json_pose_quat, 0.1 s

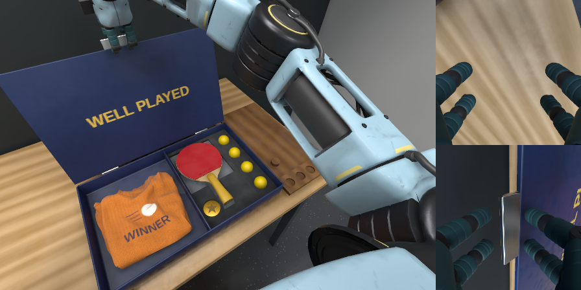R 700 -114 1185, 54 0 -84, -84 -1 -54, 31, tips 19 -24 131, 19 23 131, -19 24 131, -19 -24 131. L 396 287 991, 0 0 -100, -87 50 0, 69, tips 19 43 131, 19 -42 131, -19 -43 131, -19 43 131. Base. Head -32 49. Camera 121 -40 1403, 56 -35 -75, -52 -85 0
{"right": {"position": [0.700, -0.114, 1.185], "rotation": [0.195, -0.682, 0.676, -0.199], "gripper": 0.031, "thumb": [0.019, -0.024, 0.131], "index": [0.019, 0.023, 0.131], "middle": [-0.019, 0.024, 0.131], "ring": [-0.019, -0.024, 0.131]}, "left": {"position": [0.396, 0.287, 0.991], "rotation": [0.002, 0.501, -0.866, 0.002], "gripper": 0.069, "thumb": [0.019, 0.043, 0.131], "index": [0.019, -0.042, 0.131], "middle": [-0.019, -0.043, 0.131], "ring": [-0.019, 0.043, 0.131]}, "base": [0.000, 0.000, 0.000], "head": [-0.551, 0.851]}

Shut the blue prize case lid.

{"right": {"position": [0.696, -0.115, 1.171], "rotation": [0.195, -0.682, 0.676, -0.198], "gripper": 0.032, "index": [0.019, 0.025, 0.131]}, "left": {"rotation": [0.002, 0.501, -0.865, 0.001], "index": [0.019, -0.043, 0.131]}, "head": [-0.548, 0.850]}
